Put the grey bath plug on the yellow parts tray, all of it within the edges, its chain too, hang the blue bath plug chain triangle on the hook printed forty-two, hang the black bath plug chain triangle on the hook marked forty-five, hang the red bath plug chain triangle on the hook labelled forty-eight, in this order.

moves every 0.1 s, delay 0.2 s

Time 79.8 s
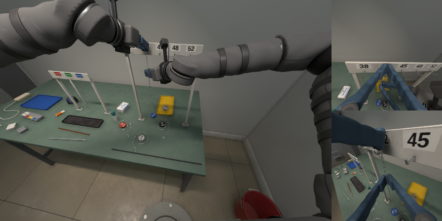C544 R477562380445537574580499560001e593520314 L479534381534541585593499463000e381527297

hold
hold
hold
hold
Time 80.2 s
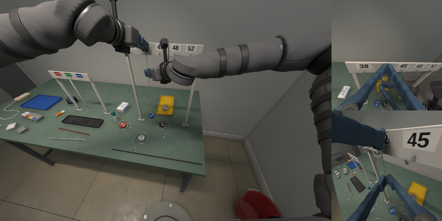C544 R477562380445537574580499560001e593520314 L479534381534541585593499463000e381527297

hold
hold
hold
hold
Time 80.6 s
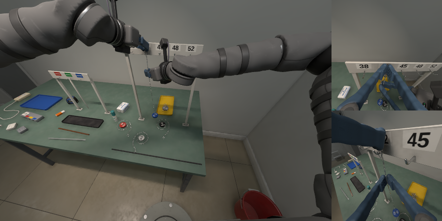C544 R477562380445537574580499560001e593520314 L479534381534541585593499463000e381527297

hold
hold
hold
hold
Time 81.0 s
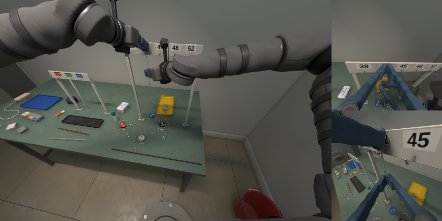C544 R477562380445537574580499560001e593520314 L479534381534541585593499463000e381527297

hold
hold
hold
hold
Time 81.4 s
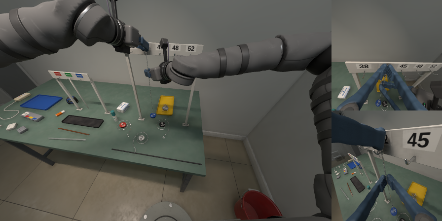C544 R477562380445537574580499560001e593520314 L479534381534541585593499463000e381527297

L500500500500500500510
L500500500500500500508
hold
hold
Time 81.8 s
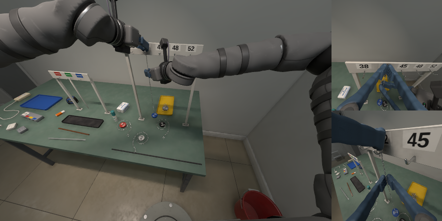C544 R477562380445537574580499560001e593520314 L479534381534541585593499463000e381527297

hold
R500501500
R500502500 L500499500
R500504500 L500497499
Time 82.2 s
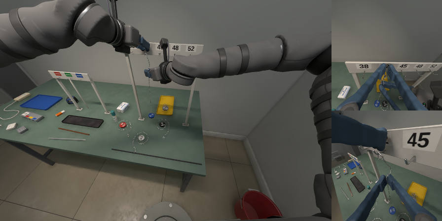C544 R477562380445537574580499560001e593520314 L479534381534541585593499463006e381527297

R500507500 L499494497
R500509500 L497492494
R500511500 L493492489
R500512500 L489493483
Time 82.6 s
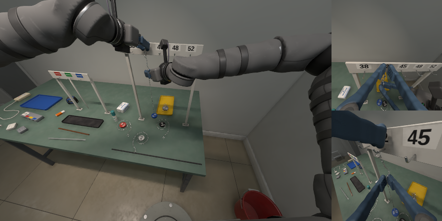C544 R477563380445537574580499560001e593521314 L479533381534541585593499463006e381526297

R500512500 L484494477
R500511500 L482496475
R500511500 L481497475
R500509500e499503501 L484498479e484499481
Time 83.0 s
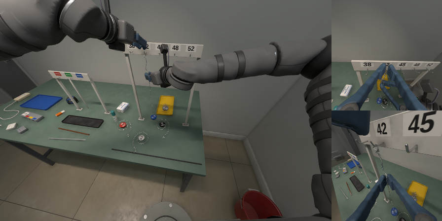C544 R477566380445537575580499560001e593524315 L476531376534540585593499463006e378525294

R500508500 L489498484
L493499490
hold
hold
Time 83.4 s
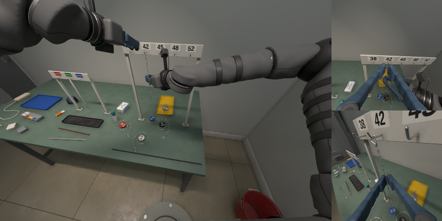C544 R478570380445537575580500560001e593526316 L471530369534540585593499463006e372526288

hold
hold
hold
L500500500
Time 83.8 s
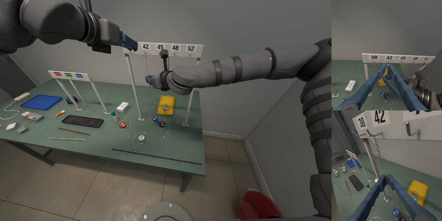C544 R478570380445537575580499560001e593526316 L470530367534541585593499463006e371525287

hold
hold
hold
hold
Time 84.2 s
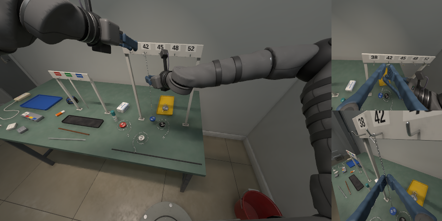C544 R478570380445537575580499560001e593526316 L470530367534541585593499463006e371525287

hold
hold
hold
hold
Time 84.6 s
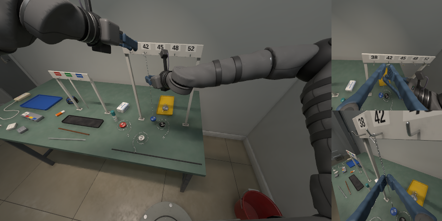C544 R477570380445537574580499560001e593526316 L470530367534541585593499463006e371525287

hold
R500500500499500500525
hold
hold
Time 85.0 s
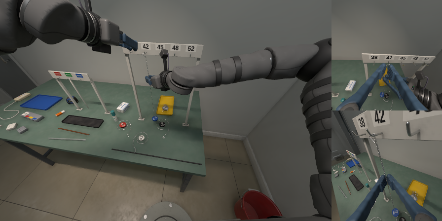C544 R477570380445537575580499560001e593526316 L470530367534541585593499463006e371525287

hold
hold
hold
R501500499 L499500499500500500517
